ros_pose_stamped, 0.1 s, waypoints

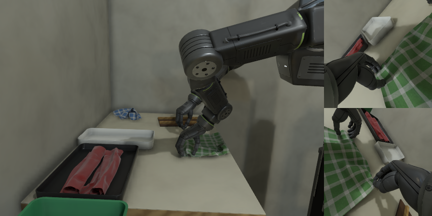R 466 -130 46, 1 -3 -100, 73 68 -1, 0, tips 14 37 102, 17 49 105, 4 47 104, -11 43 103, -23 45 92. L 413 65 13, 0 4 -100, -98 -19 -1, 28, tips 12 -19 104, 18 -60 105, 3 -60 105, -10 -59 102, -24 -61 92. Base. Camera 286 868 373, 27 -93 -24, -96 -28 2
right_pose: {position: {x: 0.4656, y: -0.1297, z: 0.0459}, orientation: {x: 0.401, y: 0.916, z: -0.011, w: 0.013}}
right_gripper: {position: 0.0000}
right_thumb: {thumb_x: 0.0144, thumb_y: 0.0373, thumb_z: 0.1019}
right_index: {index_x: 0.0174, index_y: 0.0486, index_z: 0.1049}
right_middle: {middle_x: 0.0035, middle_y: 0.0471, middle_z: 0.1043}
right_ring: {ring_x: -0.0108, ring_y: 0.0432, ring_z: 0.1026}
right_little: {little_x: -0.0228, little_y: 0.0452, little_z: 0.0920}
left_pose: {position: {x: 0.4125, y: 0.0652, z: 0.0126}, orientation: {x: -0.772, y: 0.635, z: 0.012, w: 0.014}}
left_gripper: {position: 0.0279}
left_thumb: {thumb_x: 0.0123, thumb_y: -0.0193, thumb_z: 0.1042}
left_index: {index_x: 0.0176, index_y: -0.0601, index_z: 0.1051}
left_middle: {middle_x: 0.0033, middle_y: -0.0596, middle_z: 0.1049}
left_ring: {ring_x: -0.0104, ring_y: -0.0589, ring_z: 0.1021}
left_little: {little_x: -0.0237, little_y: -0.0608, little_z: 0.0920}
base: {forward: 0.0000, left: 0.0000, turn_left: 0.000}

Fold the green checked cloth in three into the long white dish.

right_pose: {position: {x: 0.4660, y: -0.1297, z: 0.0459}, orientation: {x: 0.401, y: 0.916, z: -0.011, w: 0.013}}
right_thumb: {thumb_x: 0.0148, thumb_y: 0.0490, thumb_z: 0.0965}
right_index: {index_x: 0.0169, index_y: 0.0378, index_z: 0.1007}
right_middle: {middle_x: 0.0040, middle_y: 0.0439, middle_z: 0.1024}
right_ring: {ring_x: -0.0108, ring_y: 0.0431, ring_z: 0.1026}
right_little: {little_x: -0.0231, little_y: 0.0455, little_z: 0.0920}
left_pose: {position: {x: 0.4131, y: 0.0656, z: 0.0110}, orientation: {x: -0.772, y: 0.635, z: 0.014, w: 0.014}}
left_gripper: {position: 0.0000}
left_thumb: {thumb_x: 0.0146, thumb_y: -0.0407, thumb_z: 0.0978}
left_index: {index_x: 0.0176, index_y: -0.0488, index_z: 0.1020}
left_middle: {middle_x: 0.0033, middle_y: -0.0540, middle_z: 0.1028}
left_ring: {ring_x: -0.0104, ring_y: -0.0539, ring_z: 0.1021}
left_little: {little_x: -0.0227, little_y: -0.0554, little_z: 0.0920}
base: {forward: -0.0003, left: -0.0001, turn_left: 0.001}
